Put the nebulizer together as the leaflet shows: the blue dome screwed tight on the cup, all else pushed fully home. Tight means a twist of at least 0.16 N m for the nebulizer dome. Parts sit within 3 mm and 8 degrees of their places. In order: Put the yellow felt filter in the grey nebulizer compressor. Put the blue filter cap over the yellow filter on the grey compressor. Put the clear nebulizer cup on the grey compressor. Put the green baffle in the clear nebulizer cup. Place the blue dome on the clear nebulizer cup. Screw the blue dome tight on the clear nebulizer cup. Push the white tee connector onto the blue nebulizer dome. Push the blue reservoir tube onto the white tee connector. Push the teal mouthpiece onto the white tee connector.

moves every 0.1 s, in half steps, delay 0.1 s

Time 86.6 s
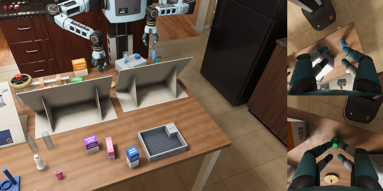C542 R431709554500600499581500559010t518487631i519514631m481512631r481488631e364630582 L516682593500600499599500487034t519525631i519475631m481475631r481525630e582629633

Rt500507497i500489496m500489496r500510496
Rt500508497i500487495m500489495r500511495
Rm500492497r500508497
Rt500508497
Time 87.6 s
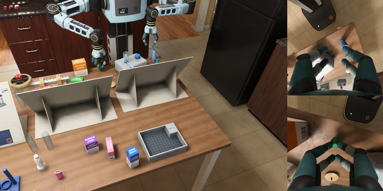C542 R431704554500600499581500559007t518489630i519512630m481506629r481494629e363629583 L516682593500600499599500487034t519525631i519475631m481475631r481525630e582629633

R557400499e531484461
R579392496
R593390495
R601392496
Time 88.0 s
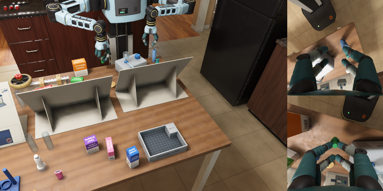C542 R442688553500600499581500559007t518489630i519512630m481506629r481494629e369627576 L516682593500600499599500487034t519525631i519475631m481475631r481525630e582629632

R607396496
R612400498
R618406496
R622414496e619462443
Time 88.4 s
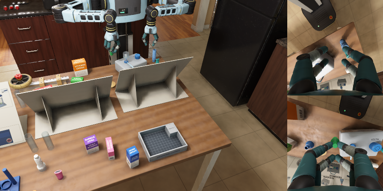C542 R459671552500600499581501559007t518489630i519512630m481506629r481494629e384623564 L516682593500600499599500487034t519525631i519475631m481475631r481525630e582629632

R620438496 Le500494500
R609464496
R581498498
R549522500
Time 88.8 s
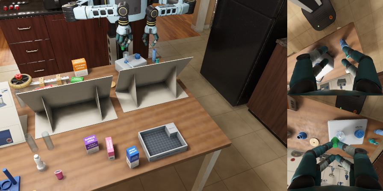C542 R477664550499600500581501559007t518489630i519512630m481506629r481494629e402618558 L517682593500600499599500487034t519525631i519475631m481475631r481525630e582628632

R523526501
hold
hold
R498500502500500498500
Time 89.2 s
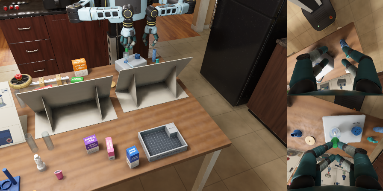C542 R480667550500600499581500559007t518489630i519512630m481506629r481494629e404619557 L516682593500600499599500487034t519525631i519475631m481475631r481525630e582628633

hold
hold
R492512510502500500500
R487526515504500501500
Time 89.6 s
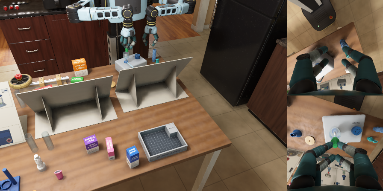C542 R480667551500600500581500559007t518489630i519512630m481506629r481494629e403619557 L516682593500600499599500487034t519525631i519475631m481475631r481525630e582628633

R487534515
R492532510
R495530507
R497528505
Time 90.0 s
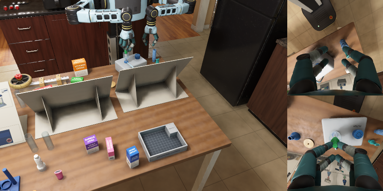C542 R478673552500600501581499559007t518489630i519512630m481506629r481494629e402622557 L516682593500600499599500487034t519525631i519475631m481475631r481525630e582628633

R498526502
R500526502
R500524502
R498520502
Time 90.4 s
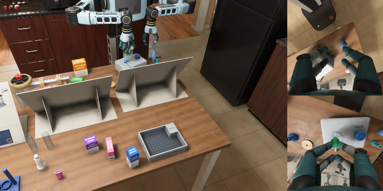C542 R478677552500600502581499559007t518489630i519512630m481506629r481494629e402624557 L516682593500600499599500487034t519525631i519475631m481475631r481525630e582628633

R498512502
hold
hold
hold
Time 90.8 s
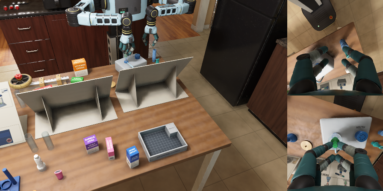C542 R478679552500600501581499559007t518489630i519512630m481506629r481494629e402624557 L516682593500600499599500487034t519525631i519475631m481475631r481525630e582628633

hold
Rt500506498i500491497m500495498r500505498
Rt500502499i500497499m500498499r500502499
Rt500499500i500501500m500501500r500499500
Rt500497500i500503500m500503500r500497500
Rt500495500i500505500m500505500r500495500
Rt500491500i500509500m500511501r500490501
Rt500490501m500511502r500489502
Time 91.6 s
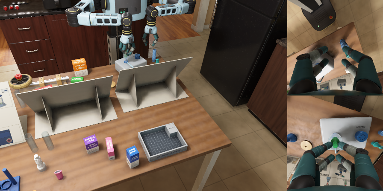C542 R478679552500600501581499559014t519486630i519515630m481512629r481489629e402624557 L516682593500600499599500487034t519525631i519475631m481475631r481525630e582628633

Rt500489501i500509501
Rt500489502i500510502m500505501r500495501
Rt500489502i500511502
Rt500489502i500512502r500498500
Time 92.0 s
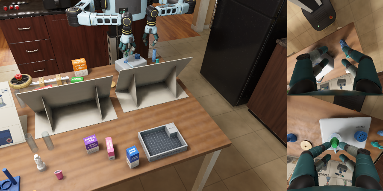C542 R478679553500600501581499559017t518483629i519516629m481520631r481481631e402624557 L517682593500600499599500487034t519525631i519475631m481475631r481525630e582628633

Rt500488503i500513503
Rt500488503i500509502m500501500
Rt500488503i500498500
Ri500495499
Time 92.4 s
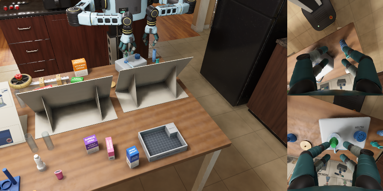C542 R479678553500600502581499559031t518480630i519527632m481521631r481479631e402624557 L517682594500600499599500487034t519525631i519475631m481475631r481525630e582628633

Rt500488502i500494499
Rt500488503
R493490497t500473500i500511500m500513500r500487500
R493468497t500466499i500515500m500516500r500484500
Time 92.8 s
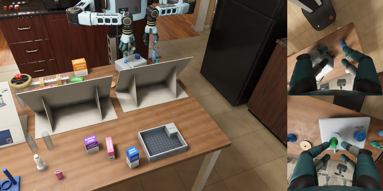C542 R479678553500600502581499558031t518476631i519523631m481523631r481477631e402624557 L517682594500600499599500487034t519525631i519475631m481475631r481525630e582628633

R491448494500494500500
R486436491500488500500t500499500r500492500
R471446479500478500500t500512501
R447466462498470500500t500513501
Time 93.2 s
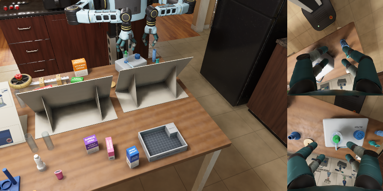C542 R476670551500600501578499563065t518455631i519536631m481536631r481464631e401621558 L516682593500600499599500487034t519525631i519475631m481475631r481525630e582628632

R425494444500464500500
R408520431500460500500t500503500
R401540426500458500500
R401552426498456500500
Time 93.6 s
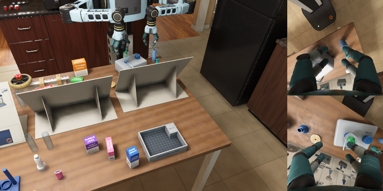C542 R464671541500600502563498578058t518462631i519537631m481537631r481463631e390622561 L516682593500600499599500487034t519525631i519475631m481475631r481525630e582628633

R404560430498454500500
R406566431498454500500
R409572433498454500500
R411576434496456499500
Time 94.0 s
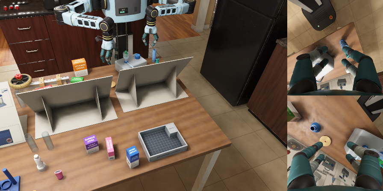C542 R448681529500600502541498591058t518463631i519537631m481537631r481463631e381626566 L516682593500600499599500487034t519525631i519475631m481475631r481525630e582628633

R415582436496456499500
R418588439496456501500
R430586449496458501500
R448576464496466501500
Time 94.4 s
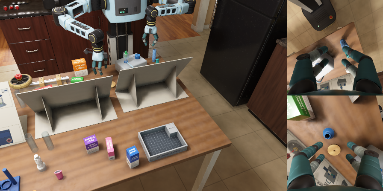C542 R435695519500600501518499598058t518463631i519537631m481537631r481463631e378629569 L516682593500600499599500487034t519525631i519475631m481475631r481525630e582628633

R469556478498476500500
R486532491498486500500
hold
hold
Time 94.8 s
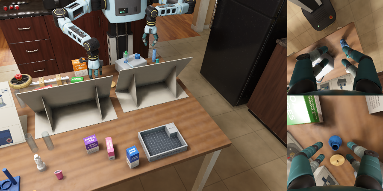C542 R431702516500600501507499600058t518463631i519537631m481537631r481463631e378631569 L516682593500600499599500487034t519525631i519475631m481475631r481525630e582628633

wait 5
R503498504
hold
hold
hold
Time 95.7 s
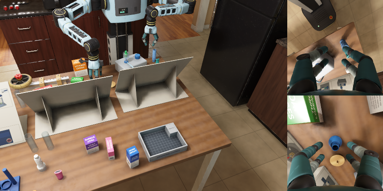C542 R431702516500600500507500600058t518463631i519537631m481537631r481463631e378631569 L516682593500600499599500487034t519525631i519475631m481475631r481525630e582628633

R500508502t500504500i500496500m500496500r500504500
R500520502t500506499i500491499m500491499r500509499
R498534502t500503500i500497500m500497500r500503500
R498544502t500507499i500489499m500489499r500511499
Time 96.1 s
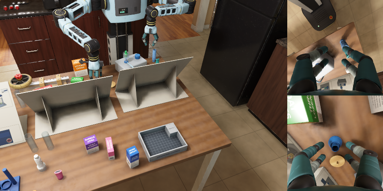C542 R431705516500600500507500600048t518467631i519531630m481531630r481469631e378632569 L516682593500600499599500487034t519525631i519475631m481475631r481525630e582628633

R499550504t500500501i500502501m500502501r500498501
R499550504498502500500
R501544504
R501534504
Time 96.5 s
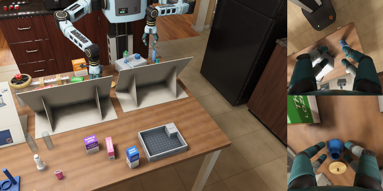C542 R431713516500600500507500600048t518468631i519532631m481532631r481468631e380635568 L516682593500600499599500487034t519525631i519475631m481475631r481525630e582628633

R500520502e505502497
Re504498497
hold
hold
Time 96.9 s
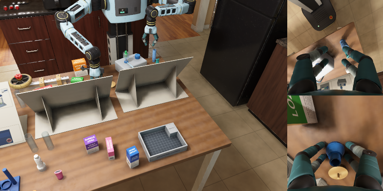C542 R431716516500600500507500600049t518467632i519533631m481533631r481467632e380635568 L516682593500600499599500487034t519525631i519475631m481475631r481525630e582628633

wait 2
Rt500506500i500495500m500495500r500505500
hold
Rt500506500i500495500m500494500r500506500
Rt500506500i500494500m500494500r500506500
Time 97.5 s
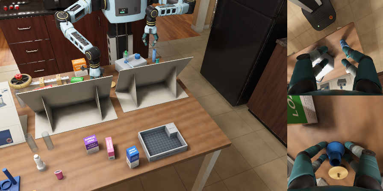C542 R431716516500600500507500600041t518472632i519529631m481529631r481470632e380635568 L516682593500600499599500487034t519525631i519475631m481475631r481525630e582628633

Rt500506500i500495500m500494500r500506500
Rt500506500i500494500m500494500r500506500
Rt500501499i500494499m500499499r500506499
Rt500503499i500498499m500497499r500503499
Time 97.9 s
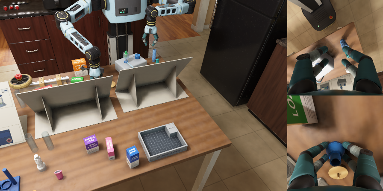C542 R431716516500600500507500600032t519477632i519525632m481526632r481476632e380635568 L516682593500600499599500487034t519525631i519475631m481475631r481525630e582628633

Rt500509497i500490497m500488496r500511497
Rt500515495i500481493m500479493r500519493
Rt500517494i500476491m500474491r500524491
hold
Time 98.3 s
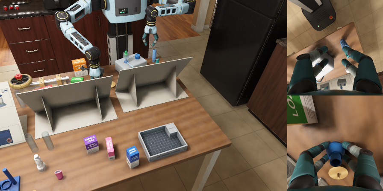C542 R431716516500600500507500600028t519480630i519523631m481524631r481478631e380635568 L516682593500600499599500487034t519525631i519475631m481475631r481525630e582628633

Rt499514495
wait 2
R500480502
R501462504500498500500
R503452505500486500500
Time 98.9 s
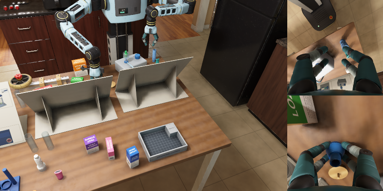C542 R431715516500600500507500600026t519481630i519523630m481523631r481479631e380634568 L516682593500600499599500487034t519525631i519475631m481475631r481525630e582628633

R504454509500472500500
R509458513500460500500
R511462514500454500500
R516462517500452500500
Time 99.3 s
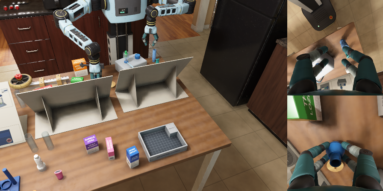C542 R432708517500600500492500600026t519481630i519522630m481523631r481478631e378632569 L516682593500600499599500487034t519525631i519475631m481475631r481525630e582628633

R516464519500452500500
R517464521500450500500
R517466523500450502500t500512497r500523491
R519464523500450502500
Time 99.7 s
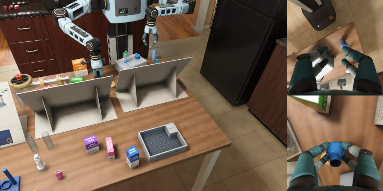C542 R434702520500600499466501594025t519481630i519522630m481523631r481478631e377631569 L516682593500600499599500487034t519525631i519475631m481475631r481525630e582628633

R519466523500450500500
R521466522500450500500
R519468523500450500500
R519466525500450500500
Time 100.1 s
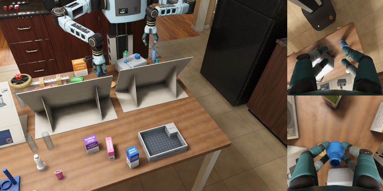C542 R437697523500600499441501581026t520480631i519522630m481523631r481478631e377630569 L516682593500600499599500487034t519525631i519475631m481475631r481525630e582628633

R519468525500450500500
R519468525500450500500e505486495
R521468524500450500500
R521468524500452500500
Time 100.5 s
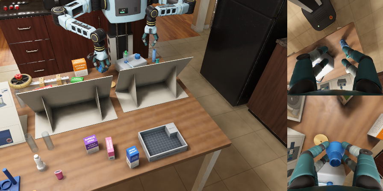C542 R440692526500600499421501561026t520480631i519522630m481523631r481478631e377628569 L516682593500600499599500487034t519525631i519475631m481475631r481525630e582628633

R521468524500452500500
R522470526502450502500
R522470526500450500500
R522470526500450500500
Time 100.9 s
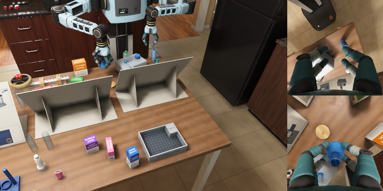C542 R444687530500600499407500537026t520480631i519522630m481523631r481478631e377626569 L516682593500600499599500487034t519525631i519475631m481475631r481525630e582628633

R522470526500450500500t498514495i501478492m501477491r501523491
R522470526500450500500
R522470526500450500500
R522470526500450500500i501478492m501477491r501523490
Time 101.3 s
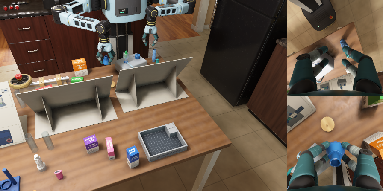C542 R447682534500600499400500510026t519480631i519522630m481523631r481478631e378625568 L516682593500600499599500487034t519525631i519475631m481475631r481525630e582628633

R522472526500450500500i501478492m501477491r501523490
R522472528500452502500i501478492m501477491r501523490
R522472528500452502500i501478492m501477491r501523491
R524472528500450500500i501478492m501477491r501523491
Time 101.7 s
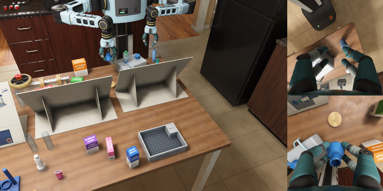C542 R451678538500600499402500482026t519480631i519523630m481524631r481479631e380624567 L516682593500600499599500487034t519525631i519475631m481475631r481525630e582628633

R524472528502450500500i501478492m501477491r501523491
R524474528502450500500i501478492m501476491r501523491
R522474528500450500500i502478492m502476491r502523491e518488490
R522474528500450500500i502478492m502476491r502523491e518488490
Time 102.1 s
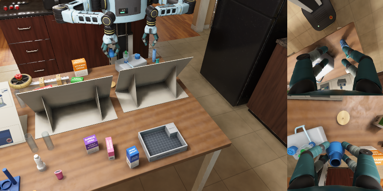C542 R454674542500600500410500456026t519480631i519523630m481524631r481479631e382623566 L516682593500600499599500487034t519525631i519475631m481475631r481525630e582628633

R522476528500450500500i502478492m502477491r502523491e518488490
R524476530500450500500i502478492m502477491r502523491e520492490
R524476530500450500500i502478492m502476491r502523491e518492490
R524478530500450500500i502478492m502476491r502523491e520494490
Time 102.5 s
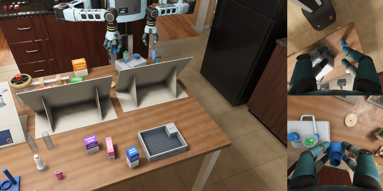C542 R458670546500600499426500432026t519480631i519523630m481524631r481479631e384621564 L516682593500600499599500487034t519525631i519475631m481475631r481525630e582628633

R524480530500452500500i502478492m502476491r502523491e522492489
R527482531500452500500i502478492m502477491r502523491e522490489
R527484531500450500500i502478492m502477491r502523491
R527488533500450500500i502478492m502476491r502523491
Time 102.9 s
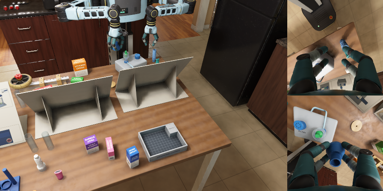C542 R462667550500600499447499415026t519480631i519523630m481524631r481479631e388620563 L516682593500600499599500487034t519525631i519475631m481475631r481525630e582628633

R527494533500450500500i502478492m502476491r502523491
R524506530500450500500i502478492m502476491r502523491
R522516526500452500500i502478492m502477491r502523491
R514522520502456500500i502478492m502477491r502523491
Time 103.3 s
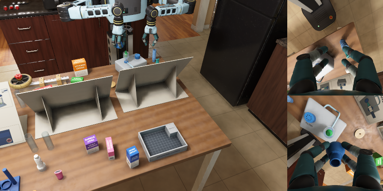C542 R467666555500600499473499404026t519480631i519523630m481524631r481479631e391620561 L516682593500600499599500487034t519525631i519475631m481475631r481525630e582628633

R509524513502464500500i502478492m502476491r502523491
Ri502478492m502476491r502523491
R501510504500488500500i502478492m502476491r502523491
Ri502478492m502477491r502523491
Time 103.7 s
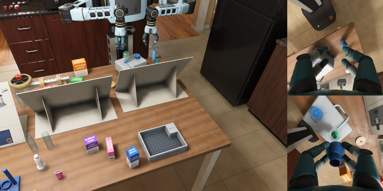C542 R468670557500600500492500400026t519480631i519523630m481524631r481479631e392622561 L516682593500600499599500487034t519525631i519475631m481475631r481525630e582628633

Ri502478492m502477491r502523491
Ri502478492m502476491r502523491
Ri502478492m502476491r502523491
Ri502478492m502476491r502523490
R498498502i502478492m502477491r502523490
Ri502478492m502477491r502523491
Ri502478492m502476491r502523491
R498500502i503478492m503476491r502523491
Ri503478492m503476491r503523490
Ri503478492m503477491r503523490
Ri503478492m503477491r503523491
